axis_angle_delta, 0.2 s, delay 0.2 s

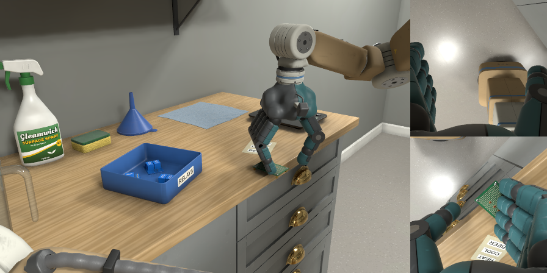R 332 -397 35, 1 0 -100, 100 0 1, 59, tips 0 -44 180, 43 41 183, 14 41 183, -14 41 183, -43 41 183. L 653 241 -12, 0 0 -100, 0 -100 0, 156, tips 0 97 180, 43 -93 183, 14 -93 183, -14 -93 183, -43 -93 183. Camera 533 357 382, -2 -93 -36, -100 3 -3

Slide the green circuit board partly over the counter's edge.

right position: -0.1 0.0 1.0; rotation: 0.03 -1.00 -0.01 3.4; gripper: 4.7; thumb: 0.0 0.3 0.0; index: 0.0 -0.1 0.0; middle: 0.0 -0.2 0.0; ring: 0.0 -0.1 0.0; little: 0.0 -0.1 0.0
left position: 0.0 0.0 0.0
